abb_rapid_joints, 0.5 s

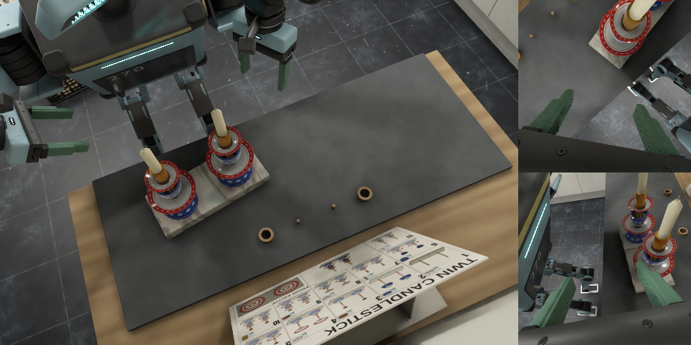R joints 134 67 -71 124 -38 71 -37, 354 -154 286, -13 75 -65, 98 17 1, 80. L joints 156 59 -84 123 -58 98 15, 375 228 268, 10 -14 -98, -82 -57 -1, 80. Torso joints 338. Base. Camera 886 70 916, -43 9 -90, 37 92 -8
T_ROB_R: MoveAbsJ [134.3,66.8,-70.6,123.8,-38.3,71.4,-36.9], vmax, fine, tool0;
T_ROB_R: g_MoveTo 80.4;
T_ROB_L: MoveAbsJ [155.6,58.8,-84.3,123.4,-58.0,98.2,14.9], vmax, fine, tool0;
T_ROB_L: g_MoveTo 79.5;
Set_torso [338.2];
Set_base [0.0,0.0,0.0];

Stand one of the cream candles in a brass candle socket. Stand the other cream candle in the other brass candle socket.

T_ROB_R: MoveAbsJ [132.8,69.8,-70.6,127.5,-38.1,70.3,-37.8], vmax, fine, tool0;
T_ROB_L: MoveAbsJ [155.4,59.0,-84.6,123.8,-58.3,98.1,15.8], vmax, fine, tool0;
